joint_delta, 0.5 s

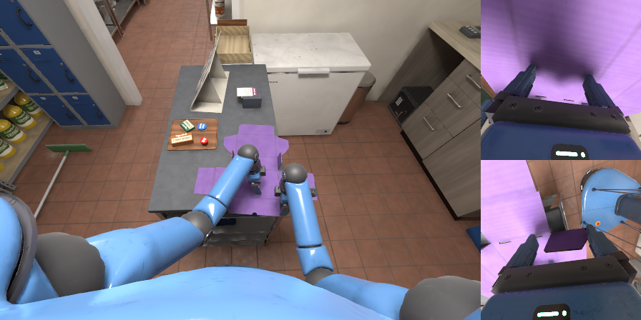R joints -13 2 101 0 -104 -80, 430 -136 42, -1 0 -100, -100 -4 1, 94. L joints -24 22 69 12 -85 -64, 523 -31 18, 1 -24 -97, 100 5 0, 93. Torso joints 804. Base. Camera 92 8 837, 55 6 -83, 10 -99 0

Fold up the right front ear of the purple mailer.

R509552495499462491499 L502507473502517497501 T499 B500500500
